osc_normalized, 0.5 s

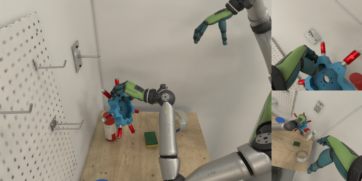R 391 0 579, 0 0 -100, 91 42 0, 96, tips 15 -12 123, 21 106 124, 4 106 125, -13 107 122, -28 104 102. L 655 314 362, 72 31 -61, -60 -15 -78, 16, tips 16 -26 125, 21 -55 125, 4 -59 125, -12 -68 122, -28 -59 109. Camera 131 860 888, 51 -66 -55, -79 -61 -1

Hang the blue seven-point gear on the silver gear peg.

[0.000, 0.000, 0.000, 0.000, 0.000, 0.000, -1.00, 0.000, 0.000, 0.000, 0.000, 0.000, 0.000, 0.000, 0.000, 0.000, 0.000, 0.000, 0.000, 0.000, 0.000, 0.000, 0.015, -0.065, 0.315, -0.019, -0.466, 0.333, 0.97, 0.000, 0.000, 0.000, 0.000, 0.000, 0.000, 0.000, 0.000, 0.000, 0.000, 0.000, 0.000, 0.000, 0.000, 0.000]
